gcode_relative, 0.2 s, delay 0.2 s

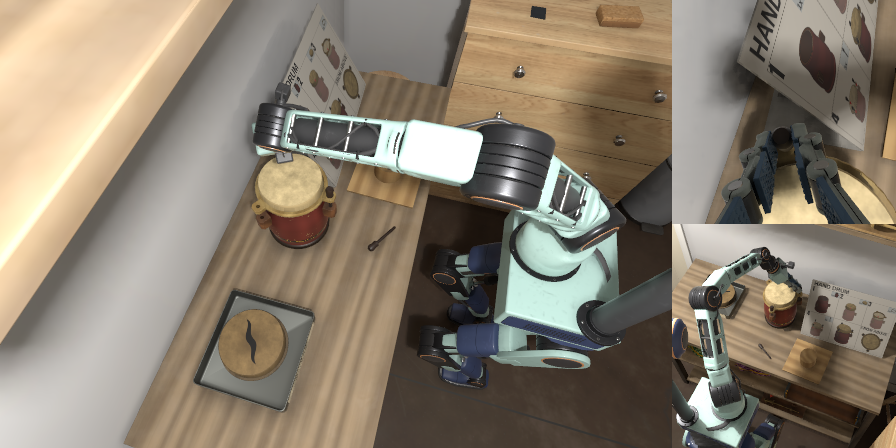R 645 -63 235, 26 -53 -81, -89 -46 2, 17. Base. Camera 344 481 950, 15 -46 -88, -96 -28 -2

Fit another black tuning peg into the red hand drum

G91 G1 X0.7 Y-2.1 Z-1.3 A6.9 B3.4 C0.1 S0.0
